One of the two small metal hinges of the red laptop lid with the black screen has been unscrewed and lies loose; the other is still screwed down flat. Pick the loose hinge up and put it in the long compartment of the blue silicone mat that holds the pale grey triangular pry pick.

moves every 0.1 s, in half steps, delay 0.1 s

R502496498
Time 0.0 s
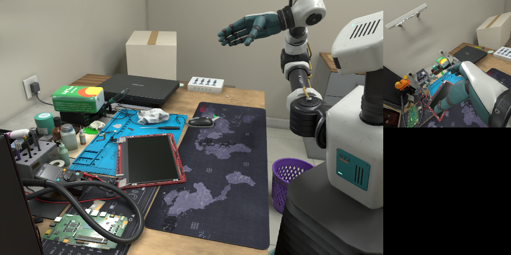C528 R532542470427548451446503584096t515488623i521606624m504606625r487607622l472604602e599571527

Rm500498500
Ri498500500m500481499r500489501l500498501
Ri496500500m500456485r500458494l502476507
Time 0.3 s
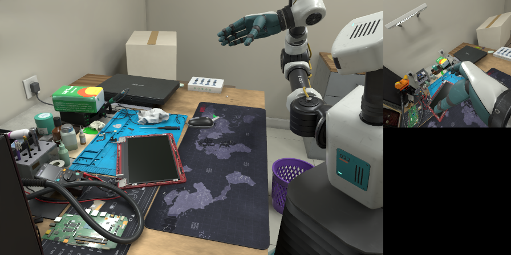C528 R532542470427548451446503584096t515488623i521606624m504604625r487606622l472604602e598571527

Ri495500500m502446462r502437467l506446496
Rm502461457r503451448l507440468
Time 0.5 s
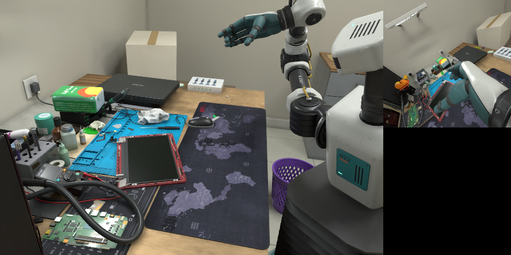C528 R532542470427548451446503584085t515488623i518605624m504570616r487575619l473587608e598571527

Ri498500500m502484470r502479458l505463455
Rl501490466
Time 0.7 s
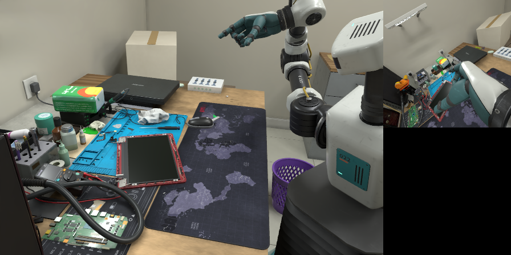C528 R532542470427548451446503584072t515488623i516604624m506545584r490540580l478540585e599571527

Rm500499494
Rt500501500i500499500m500500496r500501495l500501494
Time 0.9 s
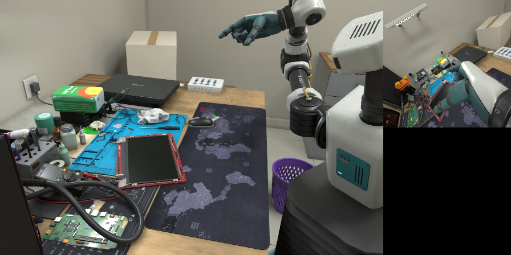C528 R532542470427548451446503584072t515488623i515605624m506544578r490539570l478538564e599571527

R499502494500500498500t500512501i500489501
R491508489502498496500t500515501i500487501l501501498
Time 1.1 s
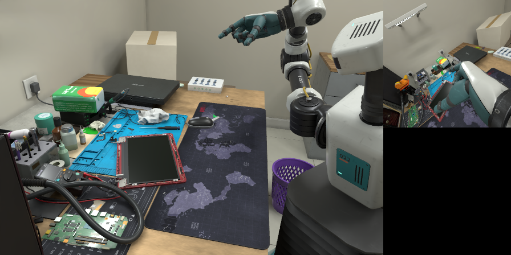C528 R531542470427548451446503584069t515489623i515604624m506544575r490540568l478538561e599571527

R477522477503496490500t500513498i500485494
R462536465504494486500t500511492i500486486
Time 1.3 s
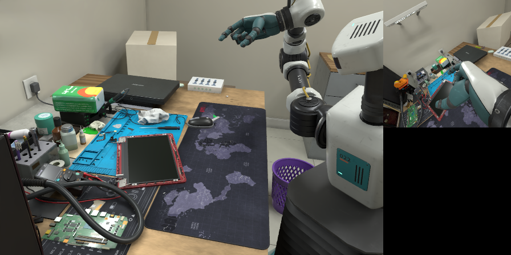C528 R530544469428550451445503584052t515501624i515593625m506544575r490540566l479539560e597571527

R447552453506492481500t500509490i500494492
R436562446509490477500t500503495i500497493
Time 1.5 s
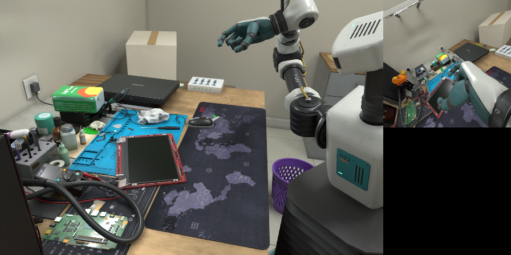C528 R526548465432554450444505582040t515508619i516582615m506544575r490540566l479539560e591570527

R430566441509488473500t500504492i500498496
R431568439509486473500t500503499i500497499m500500499
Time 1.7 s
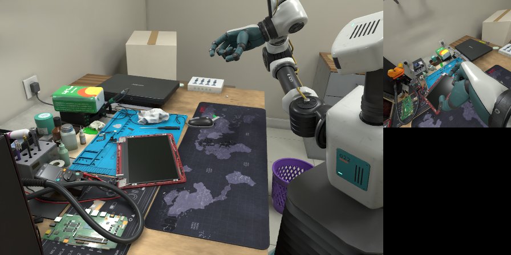C528 R519556460439562450441508580037t515510615i515581613m506544575r490540566l479539560e582568527

R431570439511486475500t500509498i501492499m500500497r500500497l500500498
R431570439511486475500t500501499i500499499m500499500r500499500l500499500
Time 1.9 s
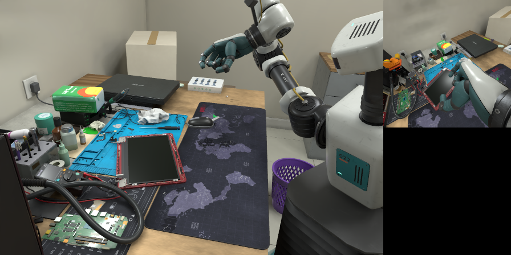C528 R512563454448569449438511578033t515513613i515579612m506544574r490540566l479539559e572566525

R431568439511488475500t500504498i500496498m500500499r500500499l500500499
R431566439511488475500t500506498i500495498m500500497r500500497l500500498
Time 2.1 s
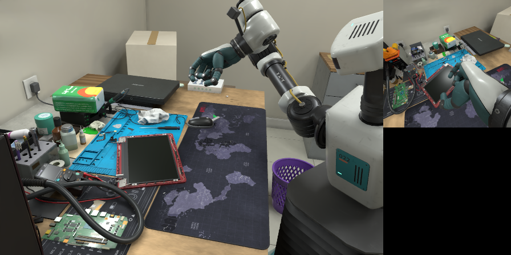C528 R505571448457575450435513575028t516516612i516577611m506543573r490540565l479539559e566563522

R431566439511486475500t500497498i500504500m500500501r500500501l500500501
R430566441511484477500r500500502
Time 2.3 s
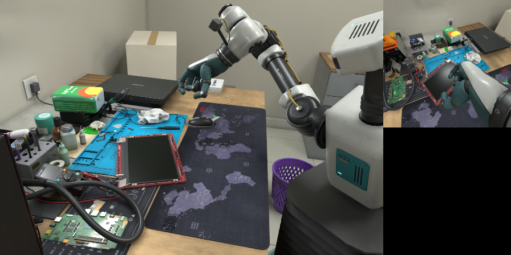C528 R498579442466581452434516573023t515520611i516573610m506544571r490540563l479539557e565555518

R428568441513484477500i499506501r500500502
R430566443513482479500
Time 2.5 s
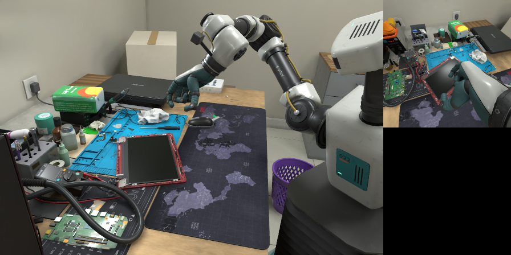C528 R491587436476585453431519570031t515515610i516579610m506543574r490540566l478539559e562545511

R434560448512480481500
R438554459512476483500
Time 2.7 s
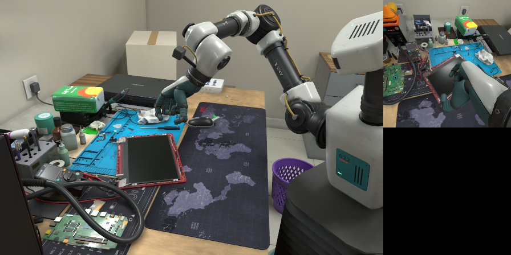C528 R485594430486589457428521567033t516514610i515580611m506543574r490540566l478539560e557536501

R443544471511470489500
R450538480509466493500
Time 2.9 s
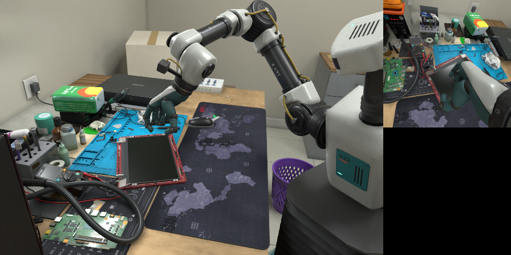C528 R479600427495591460424523561033t516514610i515580611m506543574r490540566l478539560e551533493

R453532486509462495500
R455532489511462495500
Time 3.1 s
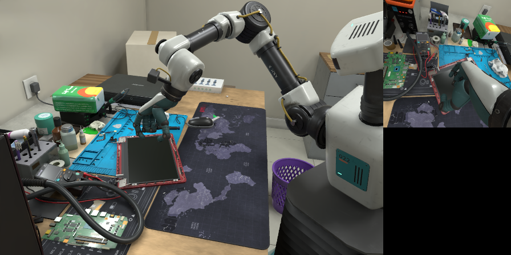C528 R474604425502593463418523552033t516514610i515580611m506543574r490540566l478539560e547533489

R457532489510462497500
R457532487510462497500
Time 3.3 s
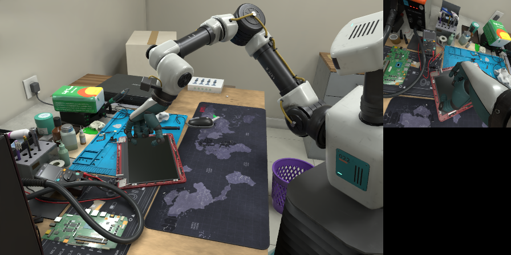C528 R470608424509594467412523542033t516514610i515580611m506543574r490540566l478539560e542535486

R457534489510462499500
R457534489510462499500
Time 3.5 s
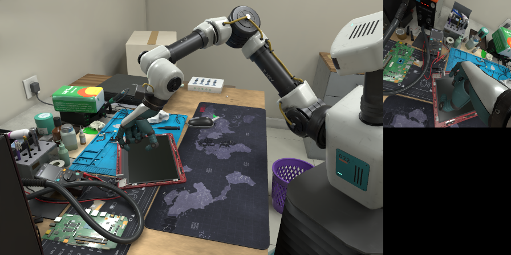C528 R465612423514595472407523530033t516514610i515580611m506543574r490540566l478539560e538536483

R459534489512462499500
R459534487512462499500
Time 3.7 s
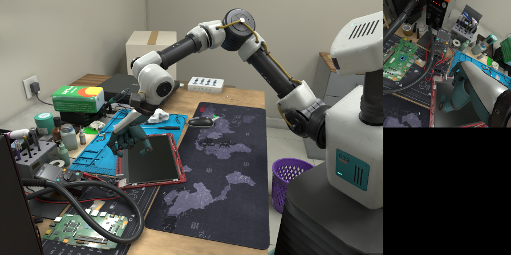C528 R461616422518596478404522519033t516514610i515580611m506543574r490540566l478539560e534538480

R461534487512464501500
R461536489510464501500
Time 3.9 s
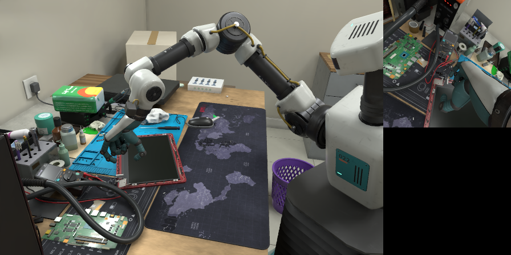C528 R457620421521597485403522507033t516514610i515580611m506543574r490540566l478539560e531539476

R469532492508470501500
R477530493506478503500
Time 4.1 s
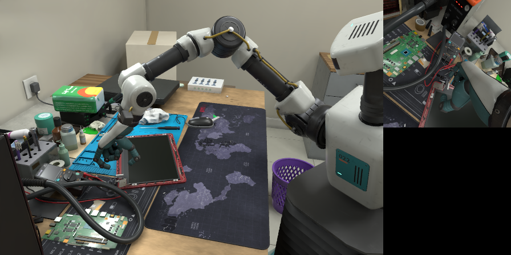C528 R453624420523597491403522496033t516514610i515580611m506543574r490540566l478539560e527541472

R487522494504486502500
R496516498502492502500
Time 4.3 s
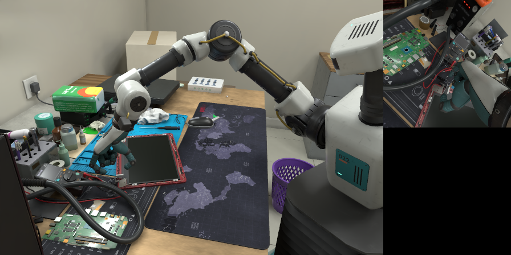C528 R450627420522597494403522490033t516514610i515580611m506543574r490540566l478539560e524543469

R500506500
R502500500
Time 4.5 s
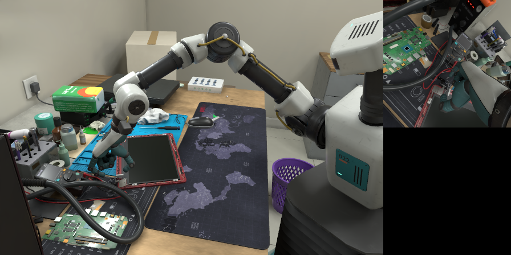C528 R450629420522597495403522487033t516514610i515580611m506543574r490540566l478539560e523544468

hold
hold
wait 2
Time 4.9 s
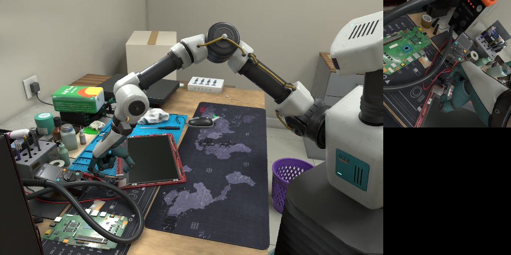C528 R450629420522597495403521487033t516514610i515580611m506543574r490540566l478539560e523545468

R506494499
R506492499
hold
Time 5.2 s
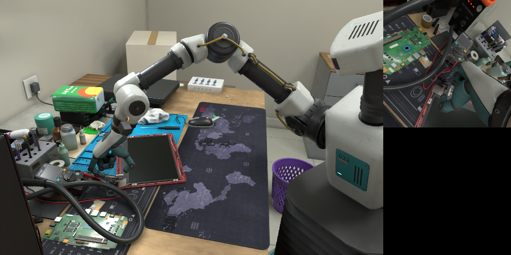C528 R450629420522597495403521488033t516514610i515580611m506543574r490540566l478539560e523545468

R504494500
hold
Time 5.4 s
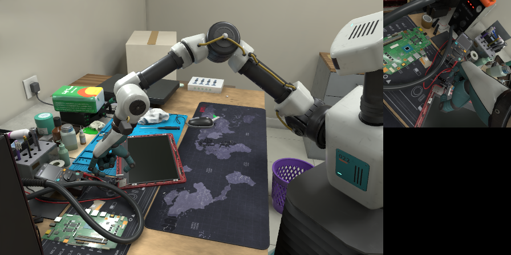C528 R450628420522597495403521488033t516514610i515580611m506543574r490540566l478539560e523544469

hold
R506504499
R510512497502500498500
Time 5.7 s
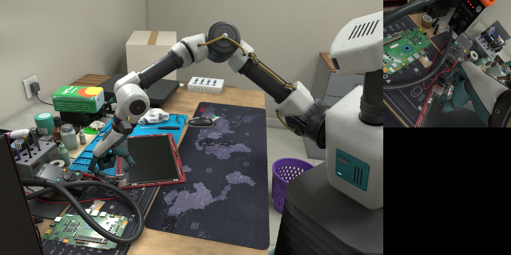C528 R450629420522597495403521488033t516514610i515580611m506543574r490540566l478539560e523544469

R513522495
R513528493
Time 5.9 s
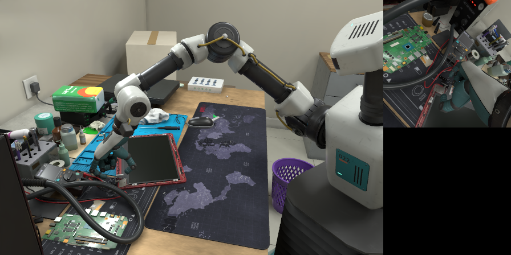C528 R451630419523597496403522488033t516514610i515580611m506543574r490540566l478539560e523545468

R509528495
R506522499
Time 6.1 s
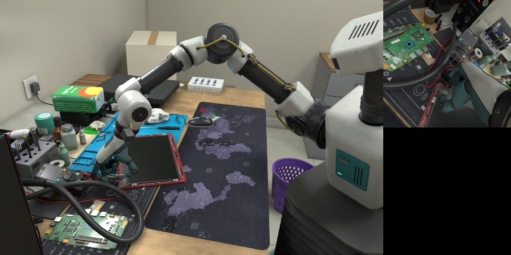C528 R452634419523597496403522488033t516514610i515580611m506543574r490540566l478539560e522545468

R504514500
R504512500
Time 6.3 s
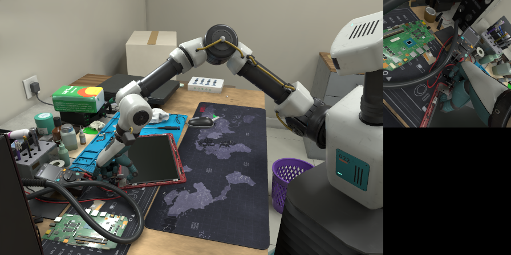C528 R452635419522597496403521488033t516514610i515580610m506543574r490540566l478539560e522546467

R504512500i500501500
Rt501504497i501496498
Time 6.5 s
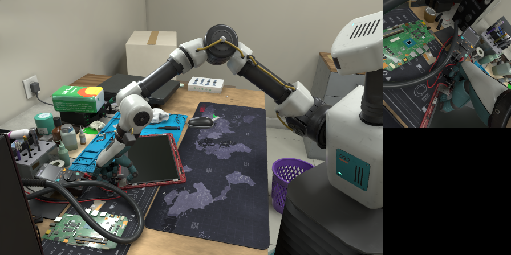C528 R452636419521598496403520488032t516514610i515579610m506543574r490540566l478539560e522546467

R506512501i501496498
R506512501t501504498i501496499
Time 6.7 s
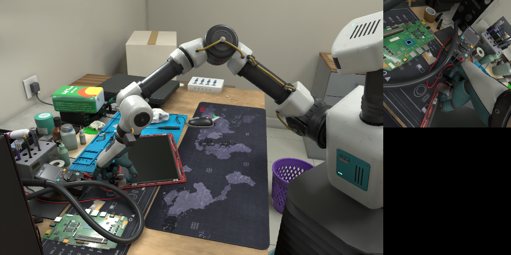C528 R451636419521598496403520488029t516516608i516578608m506543574r490540566l478539560e522546467

Rt500504499
Ri500498500m500500499l500501499
Rt500505499i501496499m500500497r500500497l501501498
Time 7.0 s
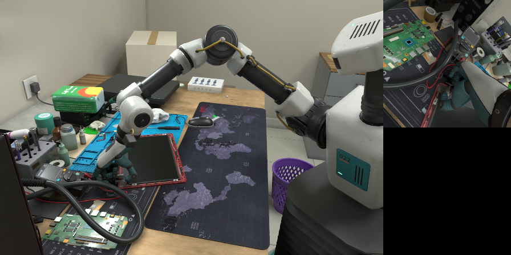C528 R451636419520598496403520488028t517517607i516577607m506543574r490540566l478539560e521547467

Rl501501497
R504508500504500484500m500500497r500500497
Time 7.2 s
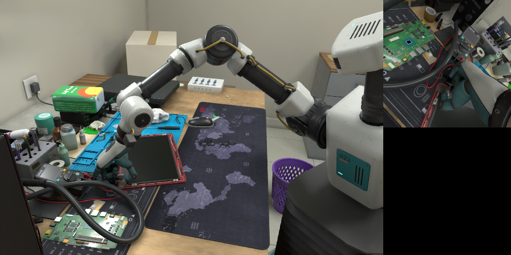C528 R451636419520598496403520488028t516517607i516577607m506543573r490540565l479539559e521547467

R504506500503500476500m500500497r500500497l500500498
R504506500502498480500m500500497r500500497l500500498
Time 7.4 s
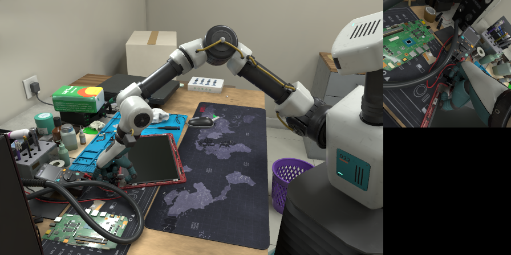C528 R451636419522597496403522488028t517517607i516577607m506543571r490540563l479540557e521547466

hold
R506502501m500500497r500501498l500501498
